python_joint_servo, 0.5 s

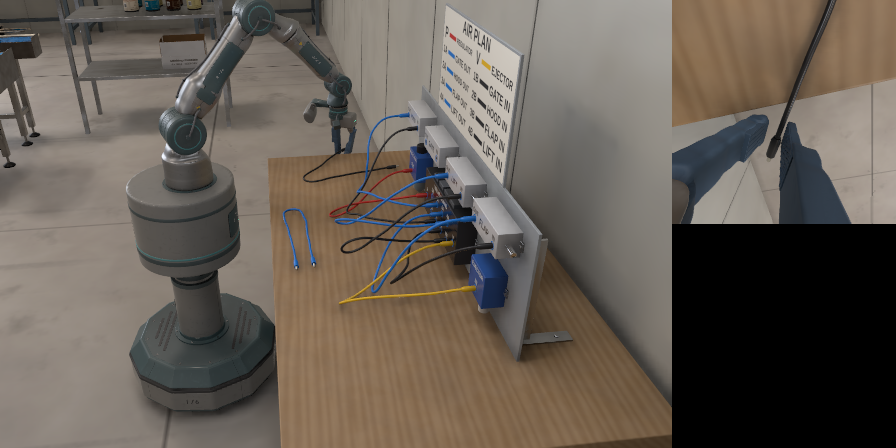R joints -26 34 104 1 41 -41, 520 244 791, 2 2 -100, -92 40 -1, 21. Torso joints 50. Base. Camera 487 -1783 1663, 1 87 -50, 100 -1 -1
arm.servo_j([-0.459, 0.587, 1.818, 0.012, 0.712, -0.710])
arm.gripper.move(0.021)
torso.move(0.050)
base.move(0.000, 0.000, 0.000)

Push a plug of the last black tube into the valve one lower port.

arm.servo_j([-0.450, 0.593, 1.815, 0.036, 0.707, -0.723])
